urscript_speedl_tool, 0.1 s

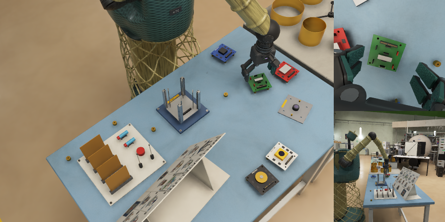R 288 1098 928, -1 100 0, -97 -1 -25, 102. Base. Camera 2056, -7 82 57, 100 8 0

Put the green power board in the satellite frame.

speedl(in_tool([-0.001, -0.002, 0.003, 0.00, 0.00, 0.00]), a=5)
rq_move(23)
set_base([0.000, 0.000, 0.00])
